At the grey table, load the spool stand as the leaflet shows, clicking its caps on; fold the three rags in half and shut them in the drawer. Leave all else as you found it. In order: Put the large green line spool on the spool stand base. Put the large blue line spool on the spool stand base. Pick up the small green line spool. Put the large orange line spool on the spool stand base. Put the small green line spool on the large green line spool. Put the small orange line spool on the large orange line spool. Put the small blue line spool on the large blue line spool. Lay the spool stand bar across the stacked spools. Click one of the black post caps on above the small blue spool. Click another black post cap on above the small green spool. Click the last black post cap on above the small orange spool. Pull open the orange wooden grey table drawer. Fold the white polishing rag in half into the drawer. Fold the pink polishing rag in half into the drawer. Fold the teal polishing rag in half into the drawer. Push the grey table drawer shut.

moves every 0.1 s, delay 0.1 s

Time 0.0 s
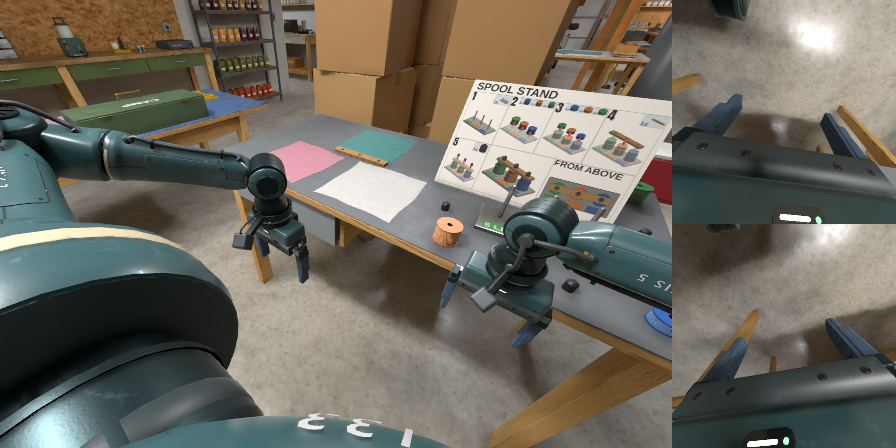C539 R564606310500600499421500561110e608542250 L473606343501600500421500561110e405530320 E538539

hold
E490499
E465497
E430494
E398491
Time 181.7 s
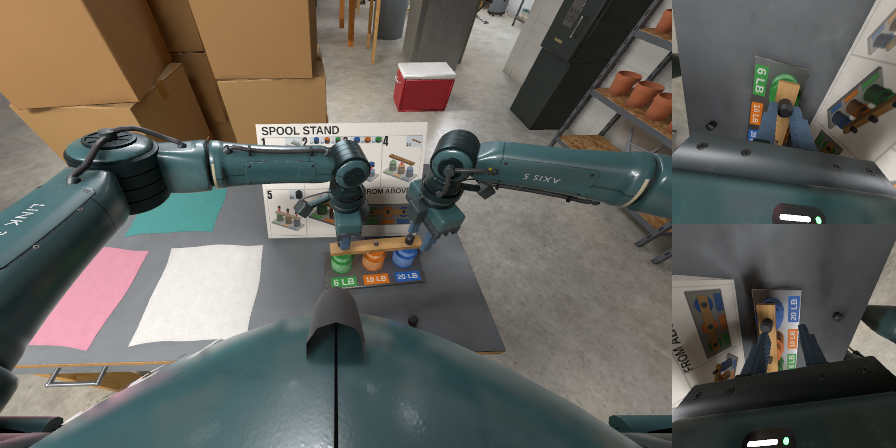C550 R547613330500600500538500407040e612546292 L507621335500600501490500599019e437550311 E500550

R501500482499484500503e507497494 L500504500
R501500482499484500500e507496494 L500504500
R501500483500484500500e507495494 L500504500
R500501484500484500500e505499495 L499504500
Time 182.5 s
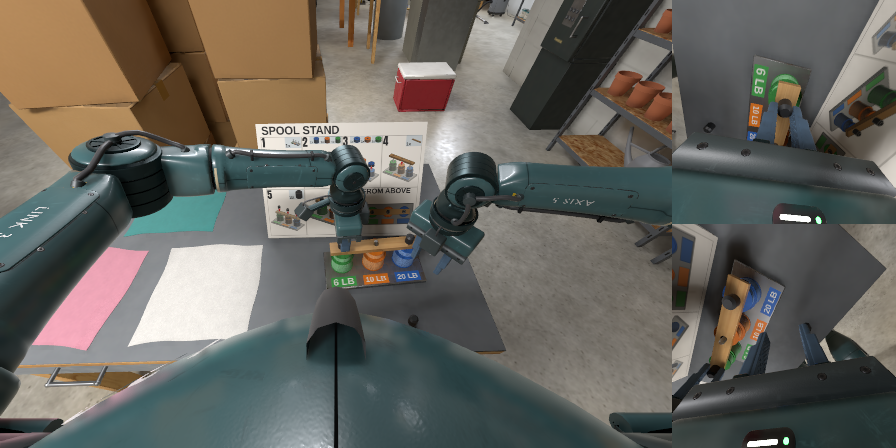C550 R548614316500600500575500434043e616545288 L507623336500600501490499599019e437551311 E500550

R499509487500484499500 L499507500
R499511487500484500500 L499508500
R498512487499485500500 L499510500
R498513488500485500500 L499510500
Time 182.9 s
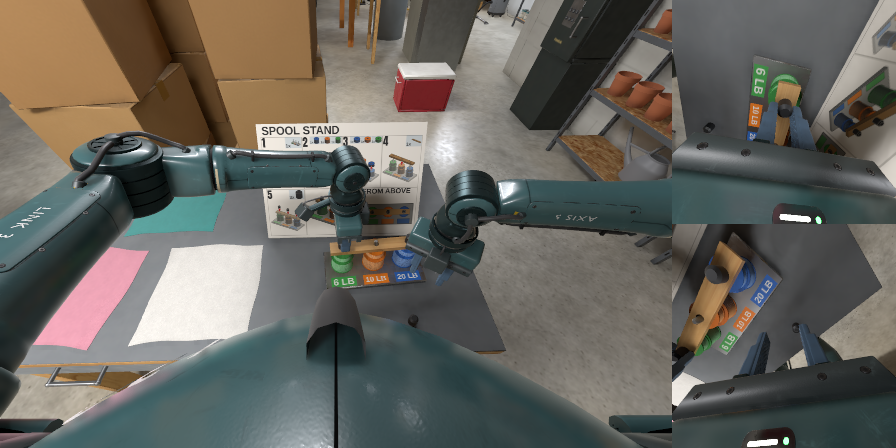C550 R547618310500600500588500453043e617546287 L507623336500600501490499599019e438552311 E500550

R497514489500485500500 L499511500
R498515489500486500500 L499513500
R498515489500487500500 L499514500
R497514490500487500500 L499515500
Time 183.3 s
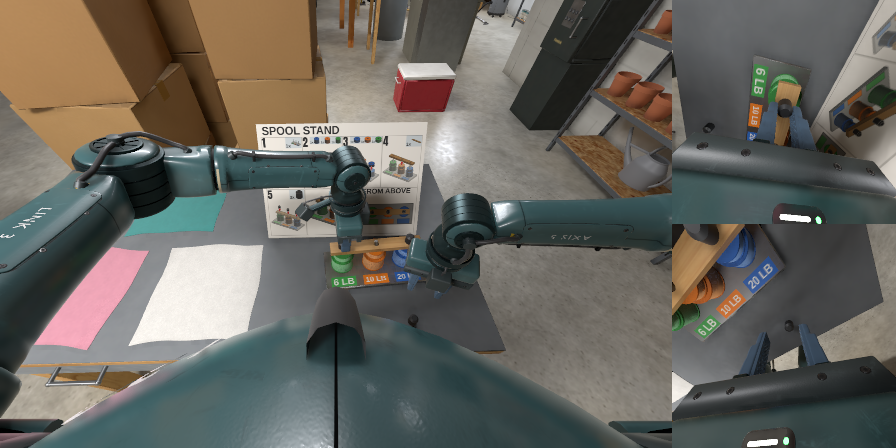C550 R546623306500600500595500470043e617549287 L507623336500600501490499599019e438552312 E500550

R497514491499488500500
R498514492499488500500 L499516500
R498514492500489500500e497504502
R497513492500490500500e496504503
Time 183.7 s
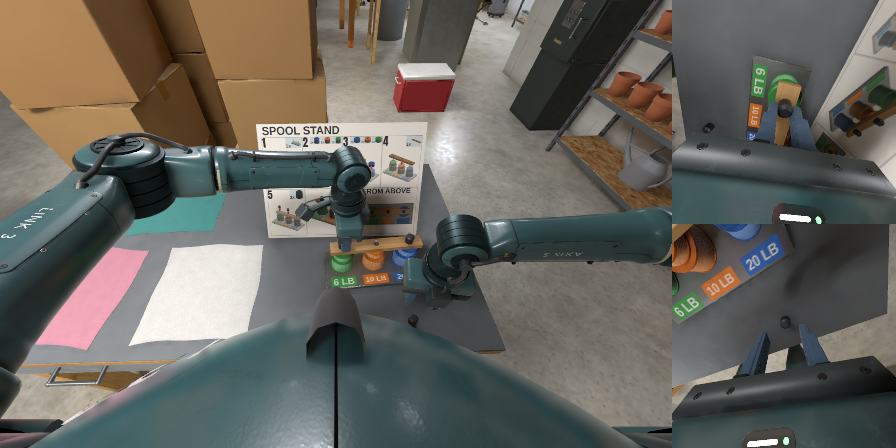C550 R545628302500600500599500488043e616551288 L507623336500600501490499599019e438552312 E500550

R497511494500491500500e496503503
R499508497499494500500
hold
R500501501
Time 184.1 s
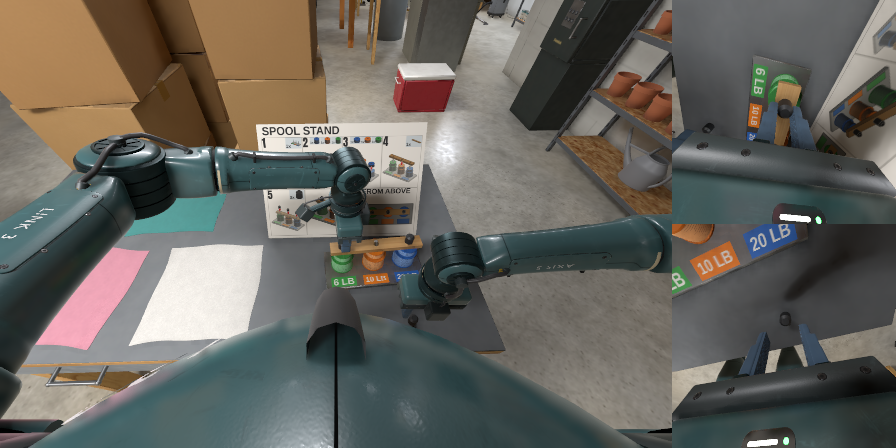C550 R544633299500600500600500500043e614553289 L507624336500600501490499599019e438552312 E500550

hold
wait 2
R501501503
hold
hold
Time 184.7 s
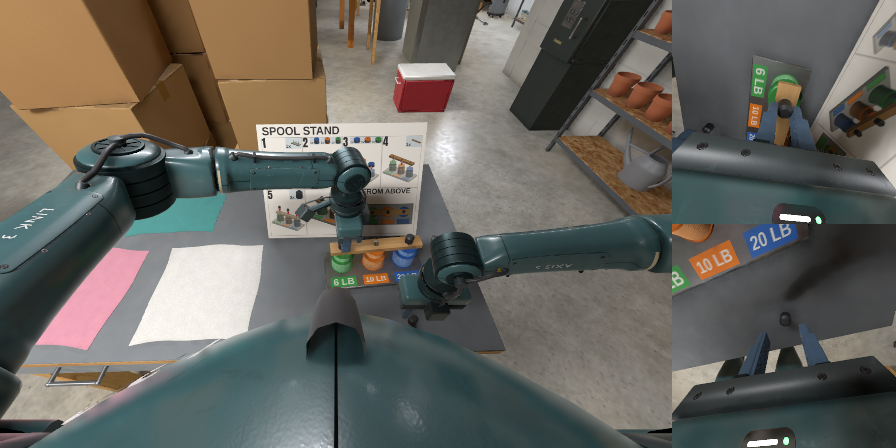C550 R544633299500600500600500501043e614553289 L507624336500600501490499599019e438552312 E500550

hold
R501505502 L499512500
R502509502500500500497 L499509500
R502512501 L499507500
R502513501 L499504500
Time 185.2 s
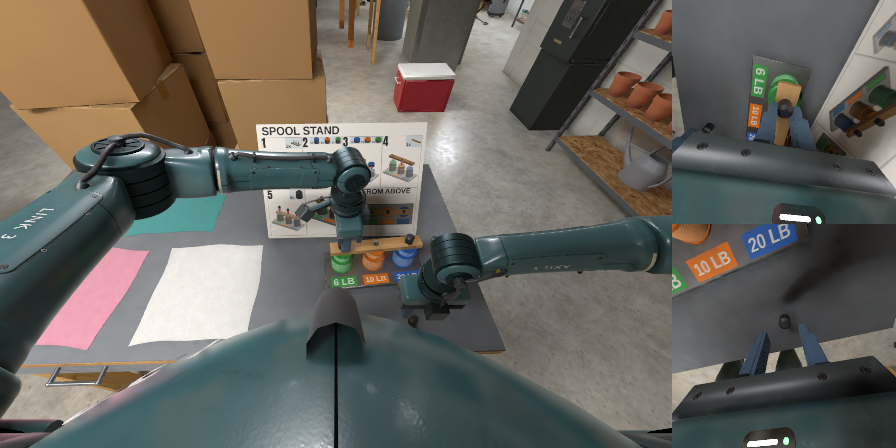C550 R545635299500600500600500500040e614553288 L507624336500600501490499599019e438552311 E500550

R501514501 L499502500
R501514501 L499500500
R500514500 L499498500
R500514500501500501497
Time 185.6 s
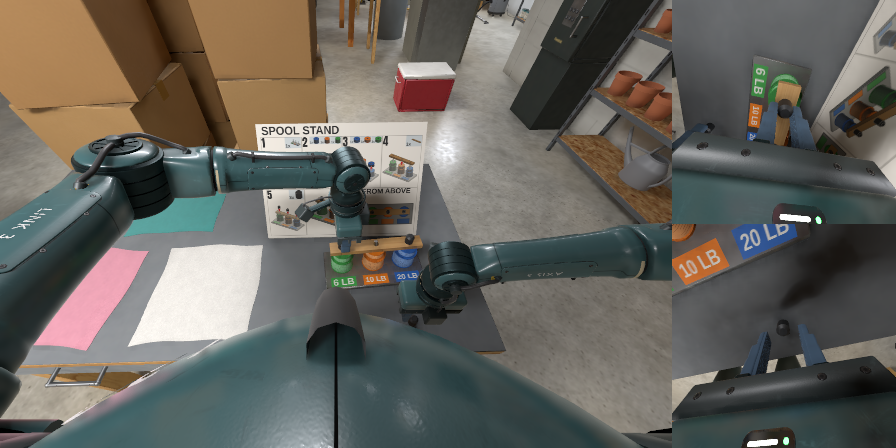C550 R545640299500600500600500501040e614556288 L507623335500600501490499599019e437552311 E500550

R500512500 L499497500
R500510500500500500500
R499506500
hold
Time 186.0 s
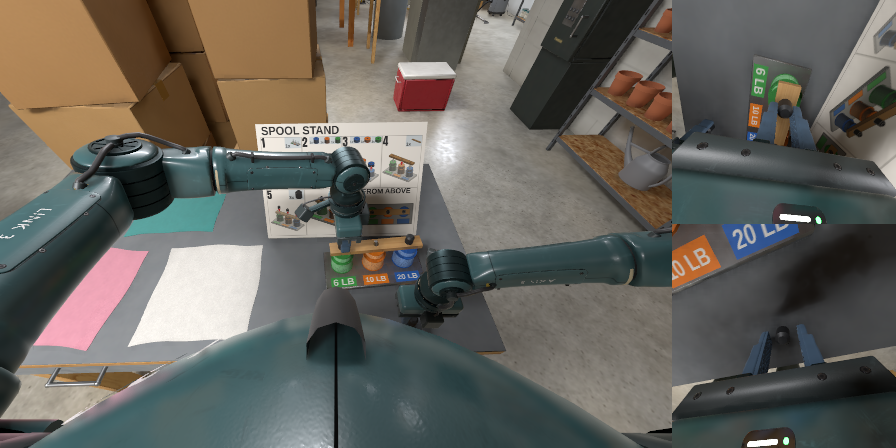C550 R545645299500600500600500500037e613559287 L507623335501600501490500599019e437552311 E500550

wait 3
R500500499
R500500498
hold
hold
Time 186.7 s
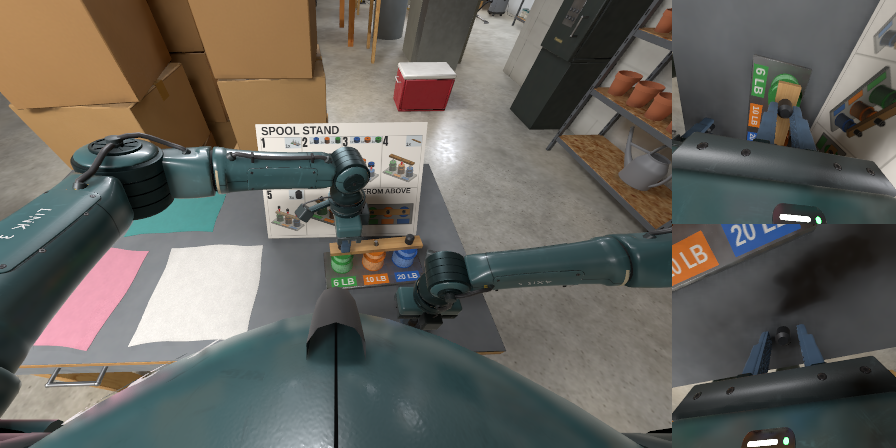C550 R545646299500600500600500501037e613559287 L507624335501600500490500599019e437552311 E500550

hold
R499500499500500500464 L499497500500499501521
hold
L499497500500500500500
hold
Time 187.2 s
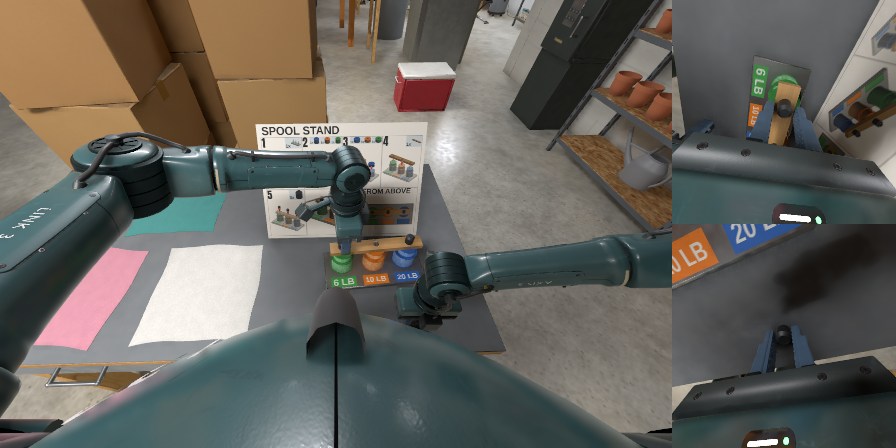C550 R545646298500600500600500501020e613559288 L507623335500600501489499599037e437552311 E500550

L500500500
hold
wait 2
R500495501 L500488500
R500489501 L500477500
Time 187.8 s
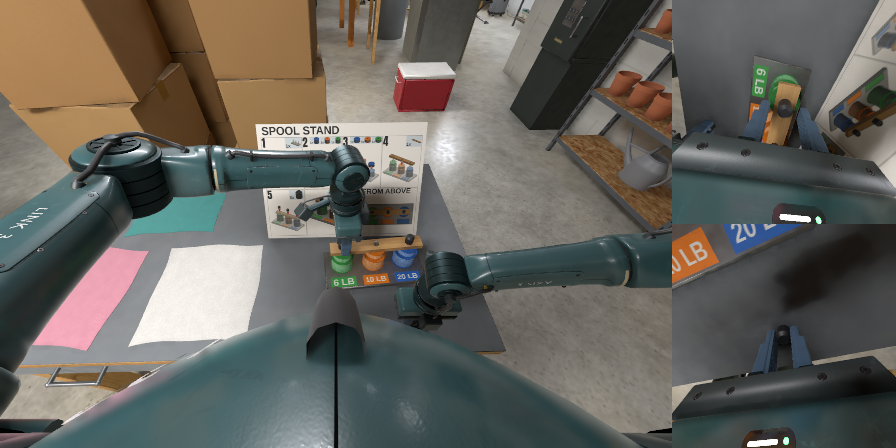C550 R545646298500600500600500501019e613559288 L507623335500600500490500599040e437552311 E500550

R500486501 L500472500
R499486501 L498476499499500501500e498485502
R499485503e501490503 L495481499e495487501
R498484503 L490486498e490490500
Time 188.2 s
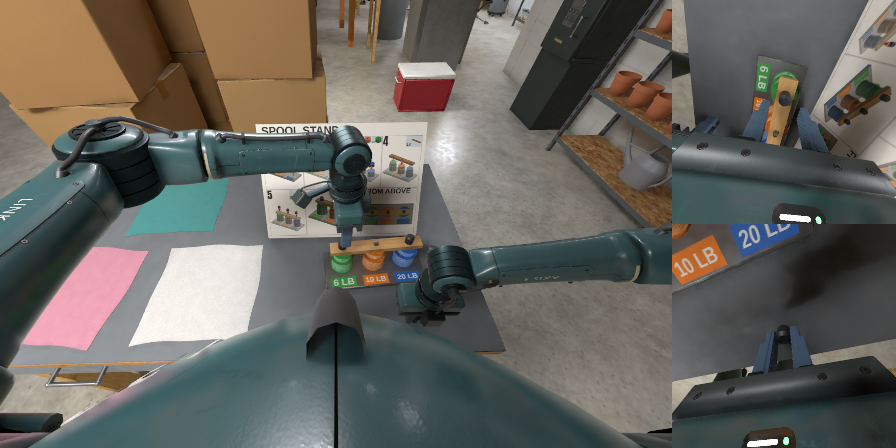C550 R545641299500600500600500501019e614557287 L506613335500600500490500599040e436547312 E500550

R498484503 L482489496
R497483503 L473490494
R497484504 L465491492
R497484505 L459492491
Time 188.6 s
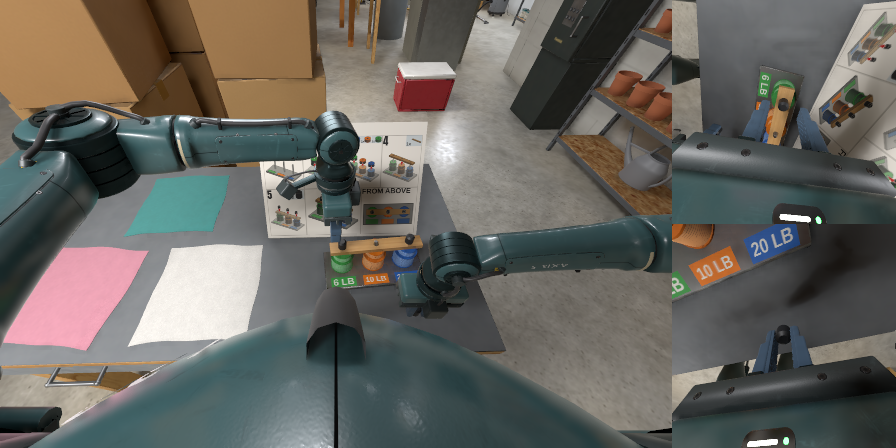C550 R544633300500600500600500501019e614552289 L498607333500600500490500599040e424543310 E500550

R496484506 L454493490
R496484506 L452495489e456493482
R495483508 L454497488
R494482510 L457499489500500500503
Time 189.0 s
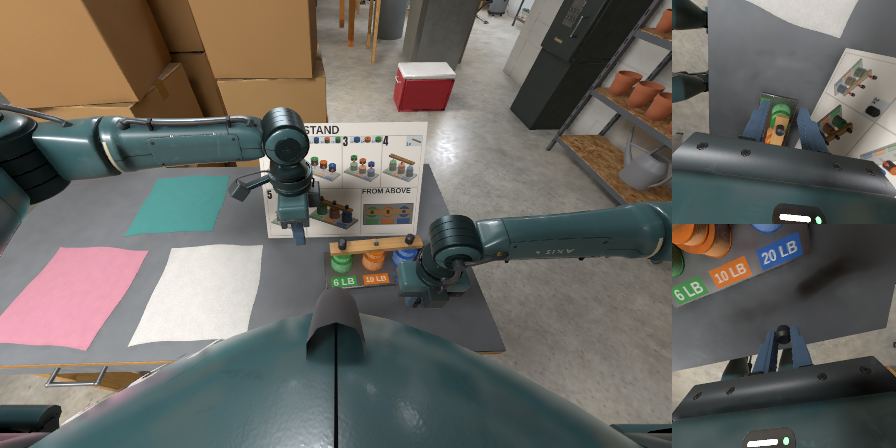C550 R543627302500600500600500501019e614550290 L481605329500600500489500599040e411541305 E500550

R493482512 L458500489
R493482514 L459500489
R492484515 L460500489
R492485516 L460500489
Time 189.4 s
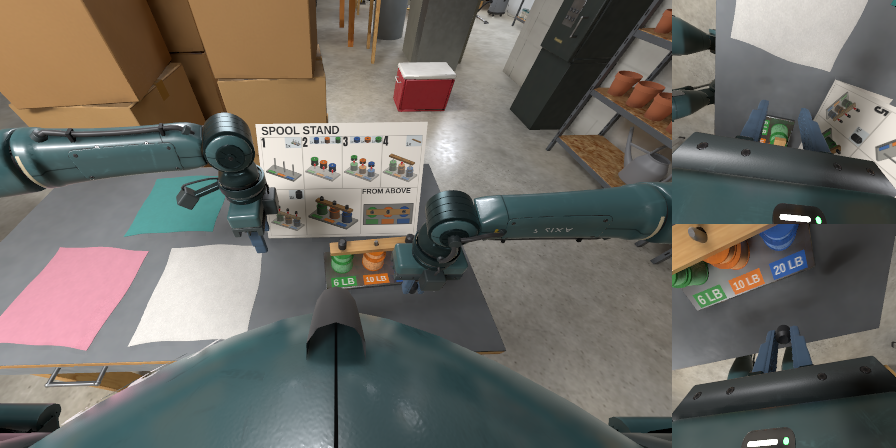C550 R540620307500600500600500501019e612547292 L464604325500600500490500599043e395540295 E500550

R491487516 L460500489
R491489517501500500500 L460500488499500500504e473495468
R492493517 L460501488
R492496516 L462500488
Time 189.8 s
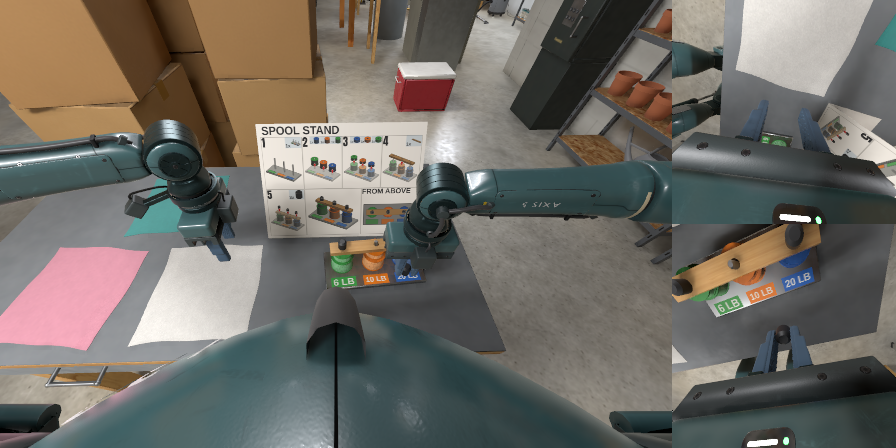C550 R536614315500600500600500501019e607544297 L445604319500600500489500599047e380539278 E500550

R492498516e488496509 L462500489
R492499516 L462500489500500501503
R492500516 L463500489
R493500516 L464500489500500500500
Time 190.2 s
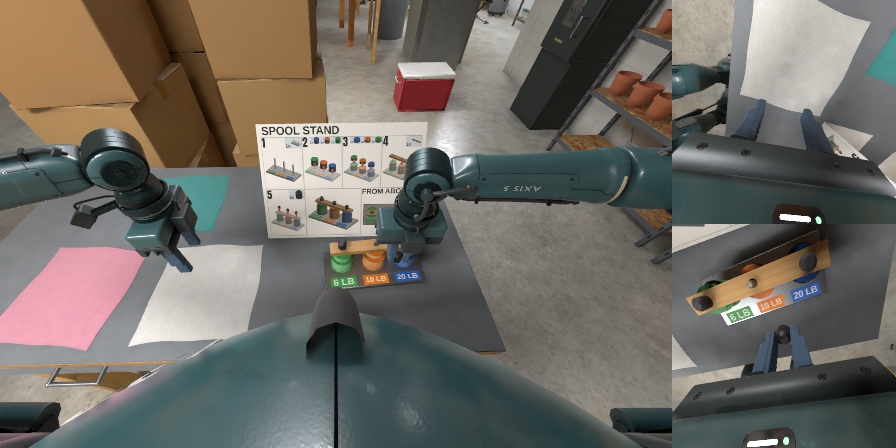C550 R533613320500600500600500501019e604543299 L431604315500600500489500599050e374538267 E500550

R493500516 L466500489
R493500516 L467500489500500500503
R493501515 L468500489
R493501514 L469500490
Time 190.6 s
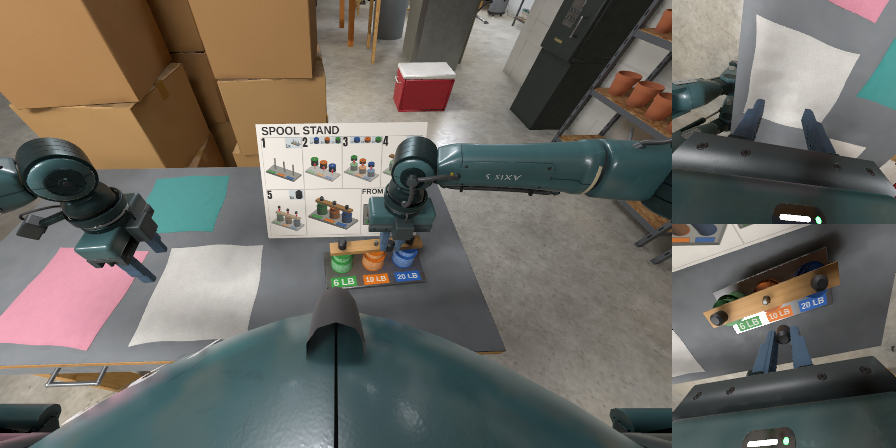C550 R529613328500600500600500501019e598544303 L415604310500600500490500599053e369538250 E500550

R493501514 L471500491
R494500514 L473500491
R494500514 L475500491
R495500512 L477500492500500500503
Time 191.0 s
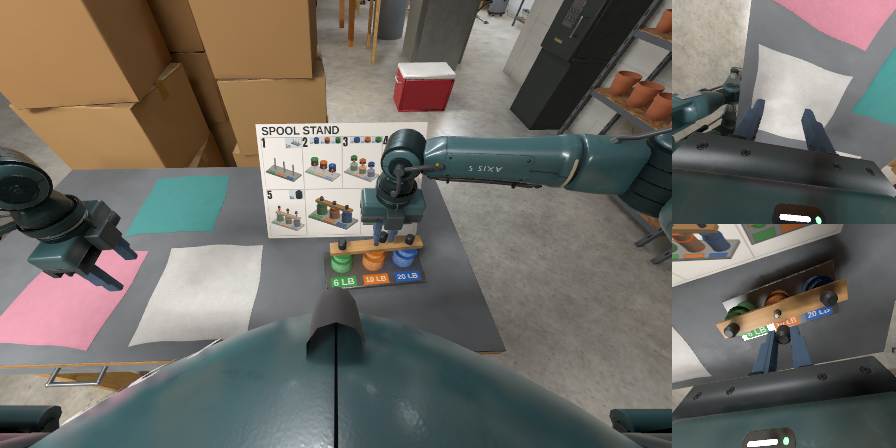C550 R527613334500600500600500501019e594544305 L403604306500600500490500599053e367537239 E500550

R497501507 L486500495
L495500498
R500500501 L500500500
hold
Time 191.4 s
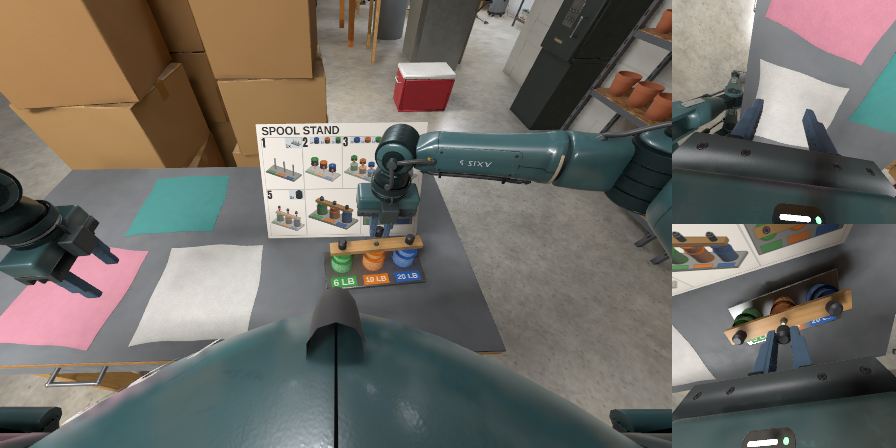C550 R525614336500600500600500501019e593544305 L398604304500600500490500599056e367537236 E500550

hold
hold
R499503498
R499506498
R499509498
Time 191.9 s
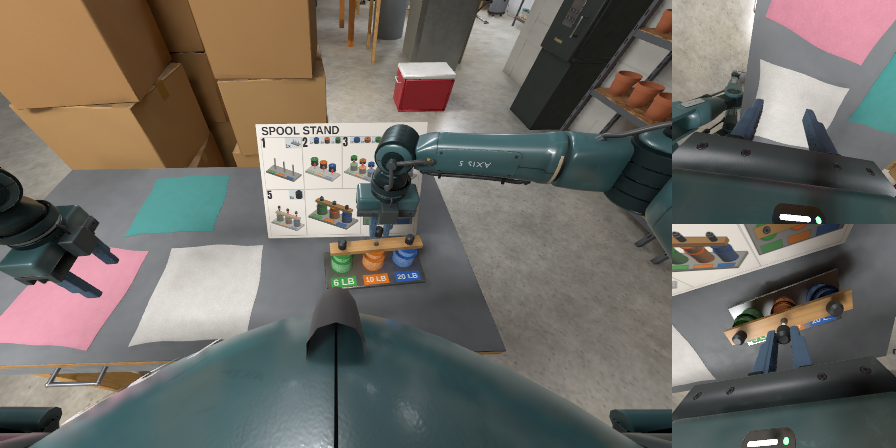C550 R525614336500600500600500501019e593545305 L398604304500600500490500599056e367537236 E500550

R500509500
R500509500
R500508500
R500506500
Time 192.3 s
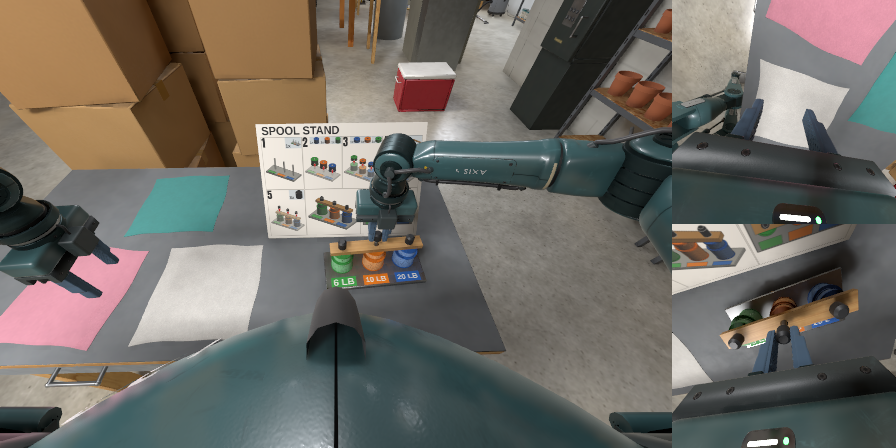C550 R525618336500600500600500501019e592546305 L398604304500600500490500599056e367537236 E500550

R500505500
R500504500
R500504500
R500504500
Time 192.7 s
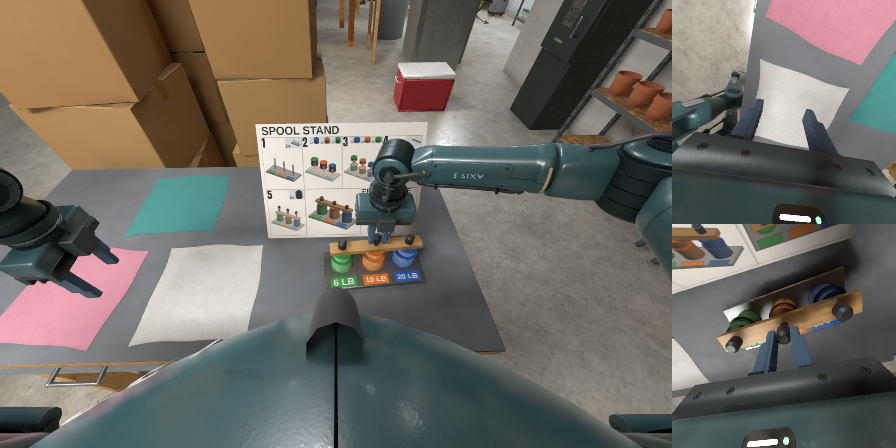C550 R525620336500600500600500501019e592548305 L398604304500600500490500599056e367537236 E500550

R500504500
R500504500
R500504500
R500504500
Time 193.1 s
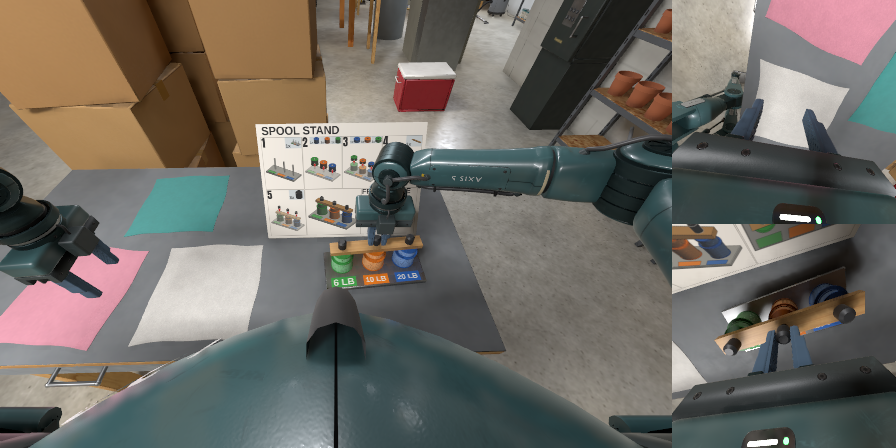C550 R525622336500600500600500501019e592549305 L398604304500600500490500599056e367537236 E500550

R500503500
R500503500
R500503500
R500503500
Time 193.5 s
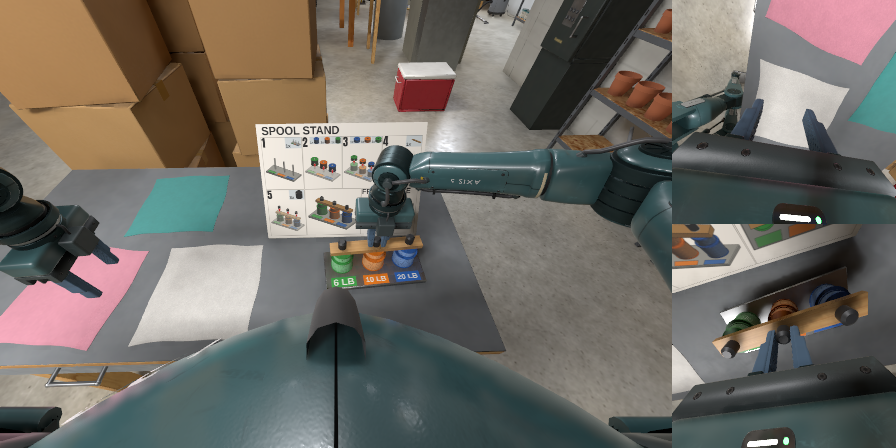C550 R525623336500600500600500501019e592549305 L398604304500600500490500599056e367537236 E500550

R500505500
R500506500
R500508500
R500509500
R500510499
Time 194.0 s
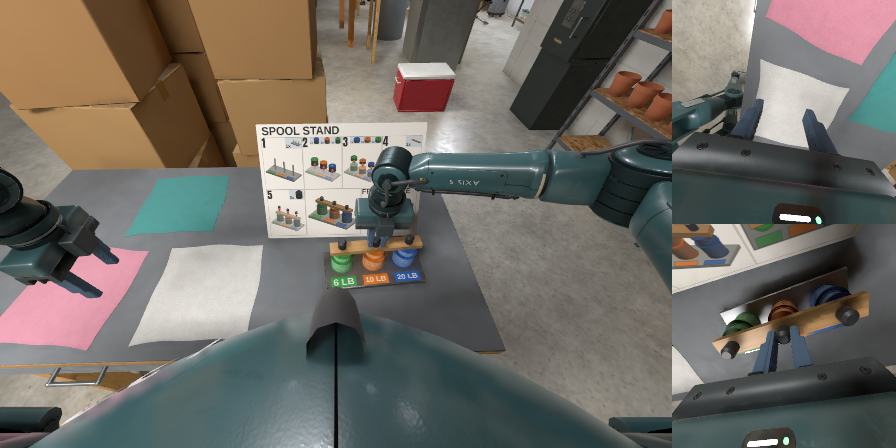C550 R525623336500600501600500501019e591550306 L398604304500600500490500599056e367537237 E500550

R500511499
R500513499
hold
R500514499
R500515499
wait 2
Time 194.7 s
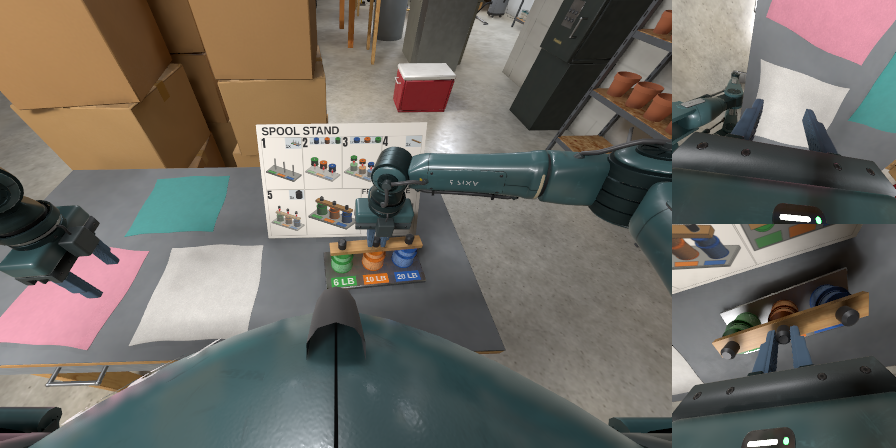C550 R525623337500600502600500501019e591550306 L398604304500600500490500599056e367537237 E500550

R500511499
R500508499
R500506499
R500503499
R500501499
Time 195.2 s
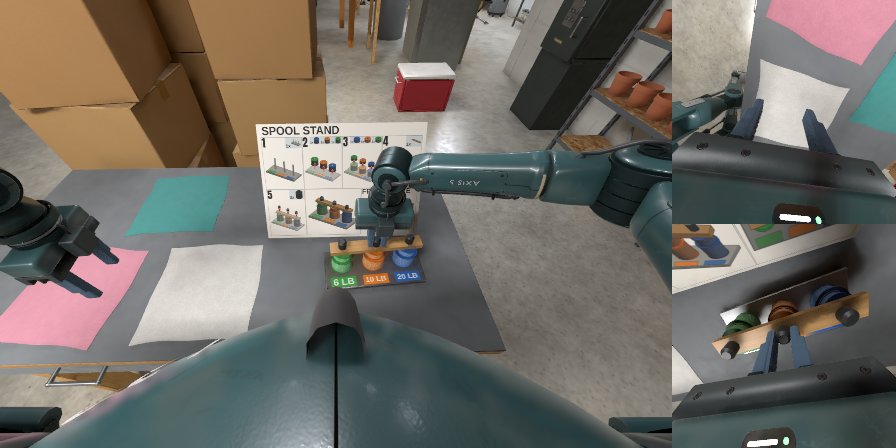C550 R525623336500600501600500501019e592549305 L398604304500600500490500599056e367537237 E500550

R500499499
R500498499
hold
R500497499
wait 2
R500496499499500500523
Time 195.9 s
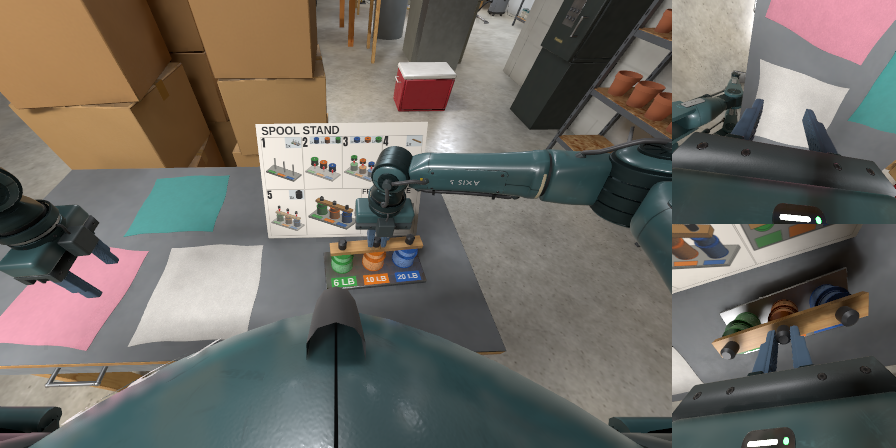C551 R525623336500600501600500501019e592549305 L398604304500600500490500599056e367537236 E500550

hold
R499498500
hold
hold
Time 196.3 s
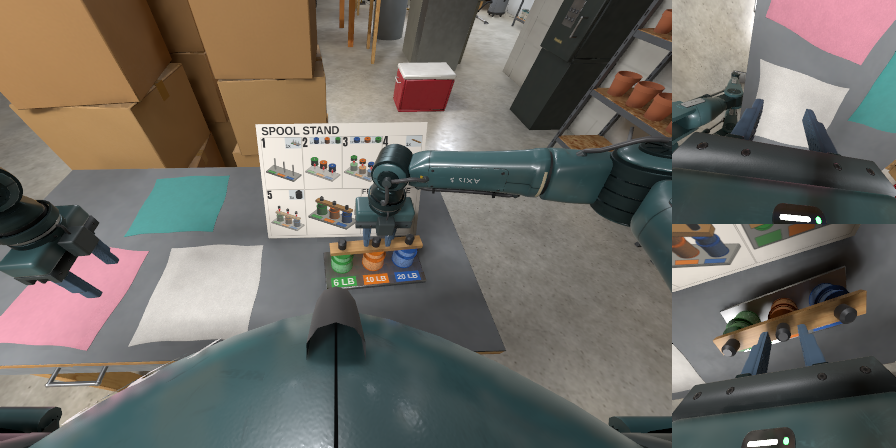C550 R525622336500600500600500501042e591549305 L398604304500600500490500599056e367537236 E500550

hold
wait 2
R501490500
R501480500
R501475500
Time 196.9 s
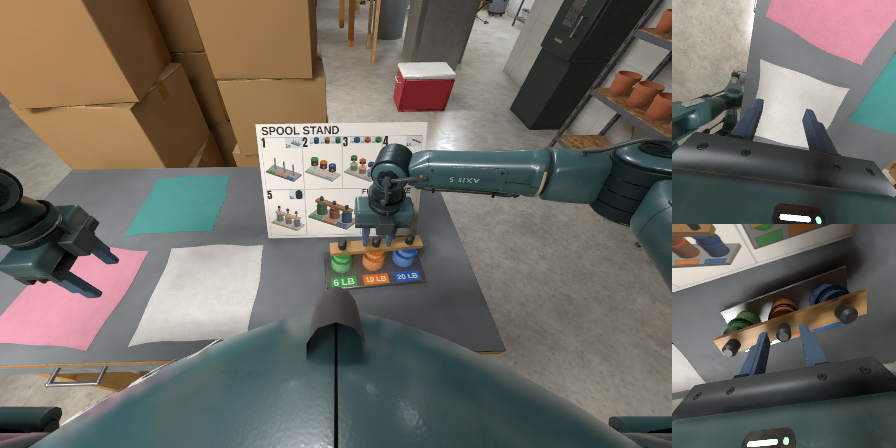C550 R525620336500600500600500501042e592547305 L398604304500600500490500599056e367537236 E500550

R501478498e504485500
R503482495500501500500
R506485491
R510487486 L500500500
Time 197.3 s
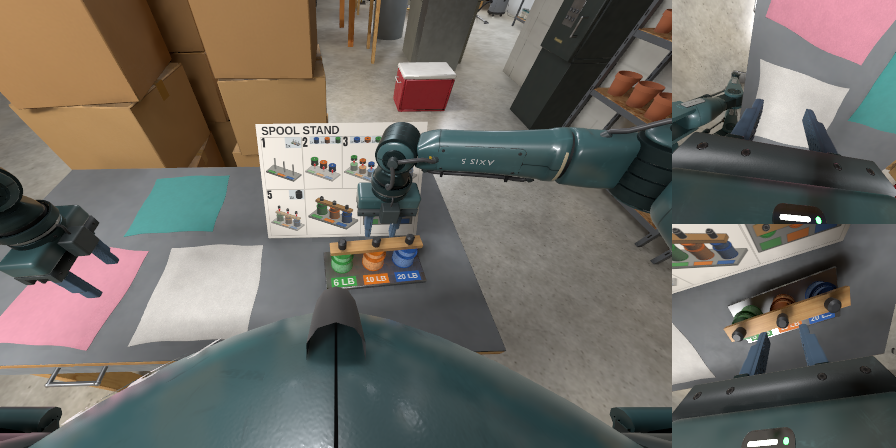C550 R526611334500600500600500500042e595542305 L398604304500600500490500599056e367537236 E500550

R513488481
R517490475
R520491472
R521493469
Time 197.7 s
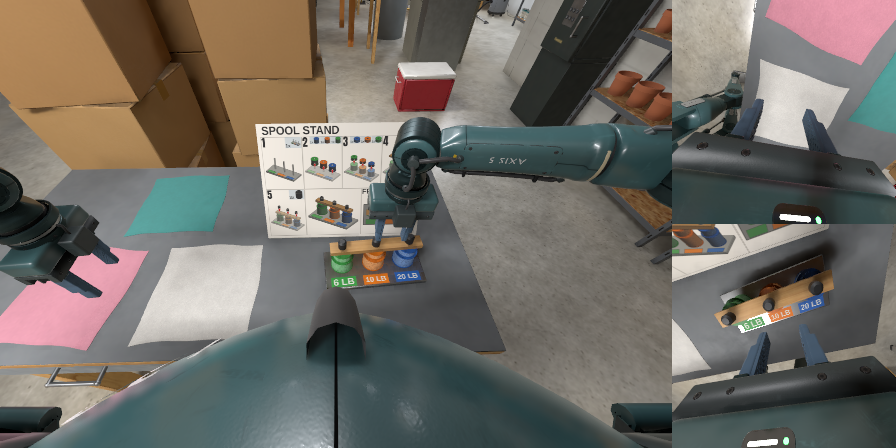C550 R532606326500600500600500500042e604540299 L398604304500600500490500599056e367537236 E500550

R521495468500500500503
R521498469
R519499472
R512500482
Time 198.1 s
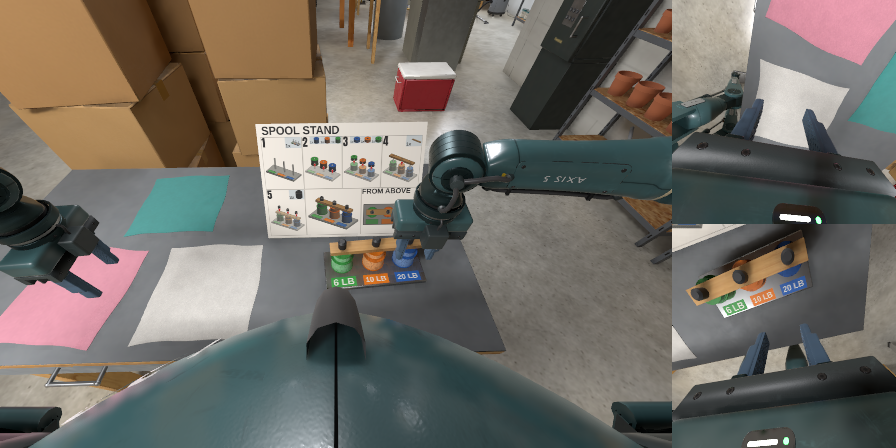C550 R541604313500600501600500500045e614539291 L398604304500600500490500599056e367537236 E500550

hold
hold
hold
hold
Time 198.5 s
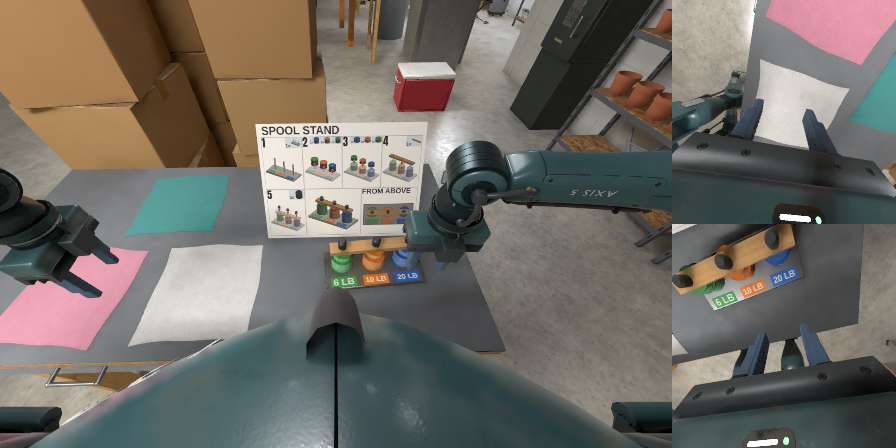C550 R543604310500600501600500500045e615539290 L398604304500600500490500599056e367537236 E500550

hold
R500500500 B500501503
B500504513
B500508529
B499513544
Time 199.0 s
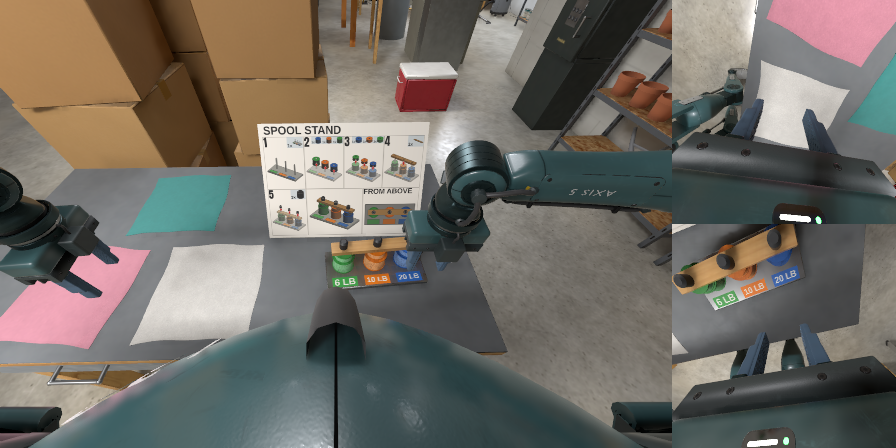C550 R543604310500600500600500500045e614539290 L398604304500600500490500599056e367537236 E500550

B499516556
B499519565
B499521572
B499523577
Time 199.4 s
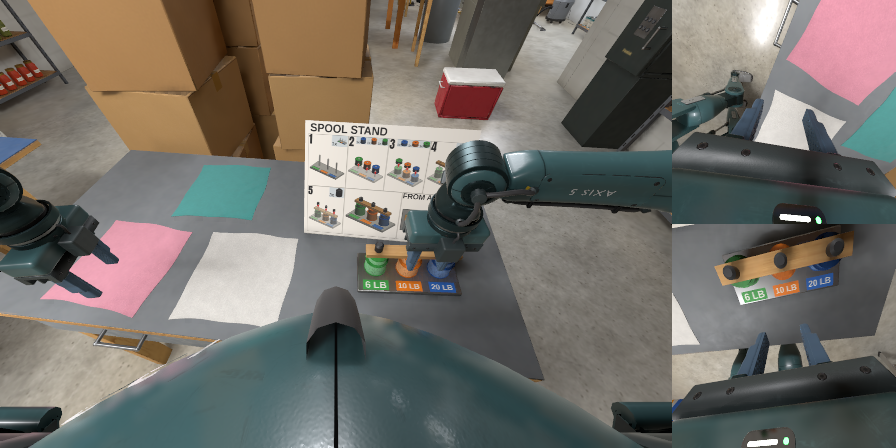C550 R543604310500600500600500500045e615539290 L398604304500600500490500599056e367537236 E500550

B498522576
B498521573
B499519565
B500516556
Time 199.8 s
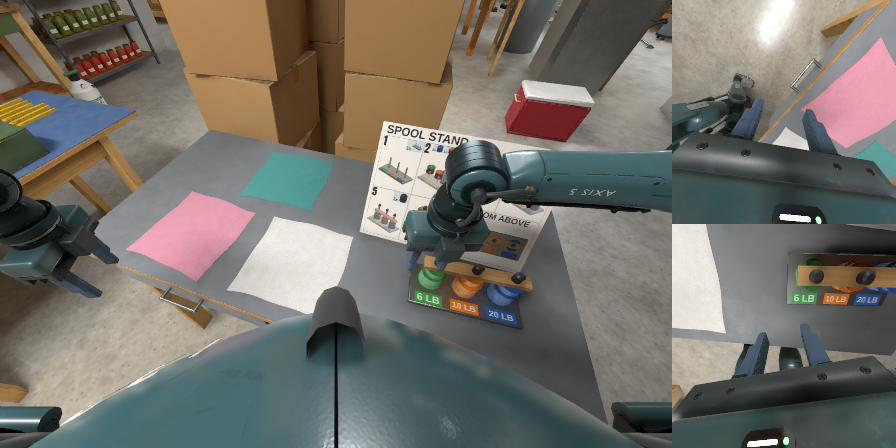C550 R543604310500600500600500500045e612539293 L398604304500600500490500599056e366537233 E500550

B500513544
B499509530
B499504514
hold
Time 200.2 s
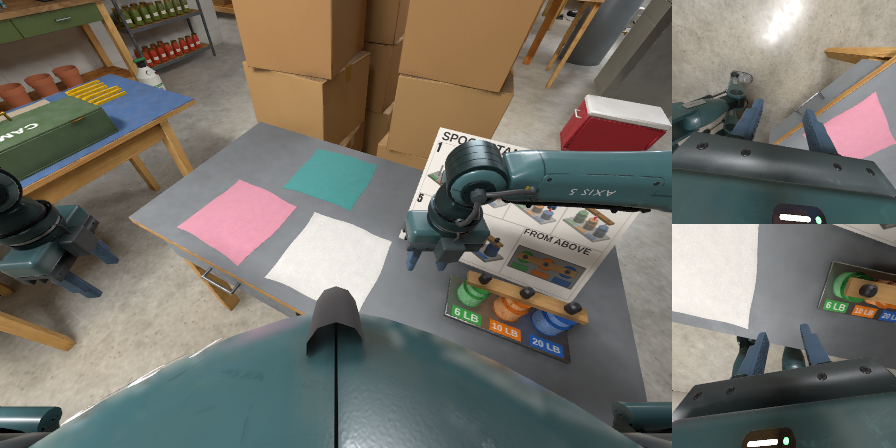C550 R543604310500600500600500500045e615539290 L398604304500600500490500599056e368537236 E500550

hold
hold
hold
hold
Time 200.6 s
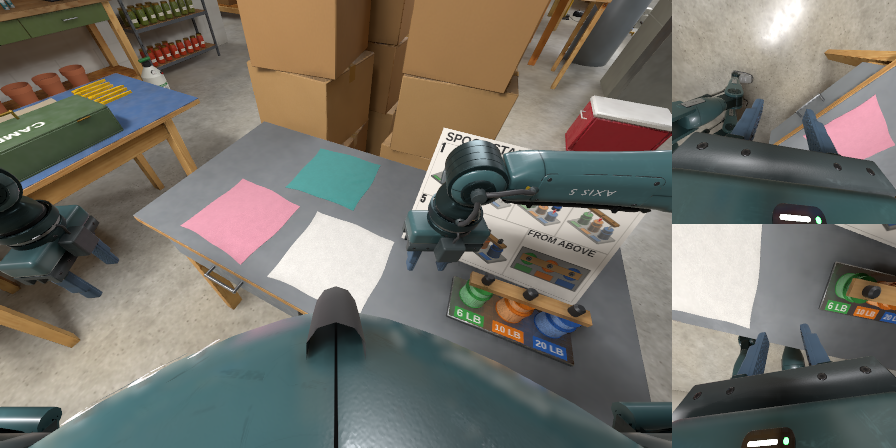C550 R543604310500600500600500500045e615539290 L398604304500600500490500599056e367537236 E500550

R500503500e500503500 L500503500e500503500
R500509500e500509500 L500509500e500509500
R500517500e500517500 L500517500e500517500
R500524500e500523500 L500524500e500522500
